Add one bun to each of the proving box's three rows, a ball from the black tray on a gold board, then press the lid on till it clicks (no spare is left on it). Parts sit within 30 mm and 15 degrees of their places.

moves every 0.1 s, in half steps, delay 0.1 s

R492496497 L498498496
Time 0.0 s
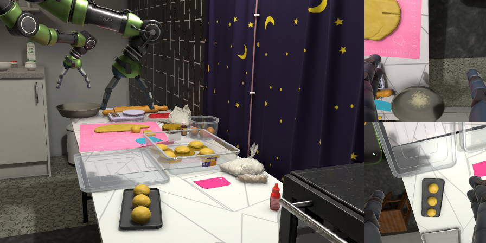C513 R458555547500600500598500521126t500425646i512574647m488574647e397468529 L366565731500600500402500479126t500575645i512426647m488426647e332493667

R494502495e503500500 L497502498
R494514495e503514500 L497516498e505514504
R494534495e504526501 L497534498e505530504
R494548498e510524503 L500550497e505540504
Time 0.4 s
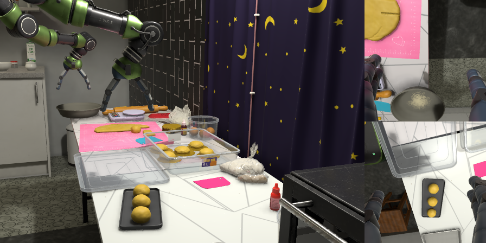C513 R458557546500600500598500521126t500425646i512574647m488574647e397469529 L366568731500600500402500479126t500575645i512426647m488426647e332494667

R494558498e512526504 L500558497e506544505
R494558498e509534502 L500558497e505546504
R495552496e503548500 L497552498e503548502
R495538496e490574497 L497538498e501552498
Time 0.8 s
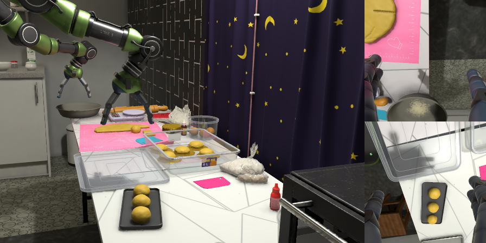C513 R458568547500600500598500521126t500425646i512574647m488574647e399475529 L367579731500600500402500479126t500575645i512426647m488426647e332503667

hold
L498504496
hold
hold
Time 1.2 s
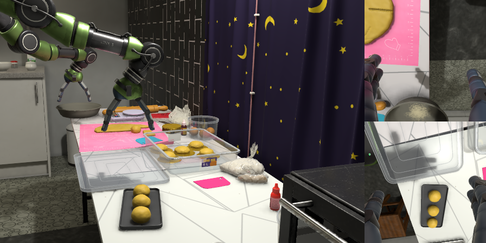C513 R458571547500600500598500521126t500425646i512574647m488574647e397484529 L366582731500600500402500479126t500575645i512426647m488426647e332510667

hold
R492498497
Rt500503500i500497500m500497500 L498498496t500497500i500504500m500504500
R495504494501492496500t500512500i500489500m500489500 L505500486500506500500t500488500i500512500m500512500
R499510492500484493500i500488500m500488500 L516504469498516499500t500488500i500512500m500512500
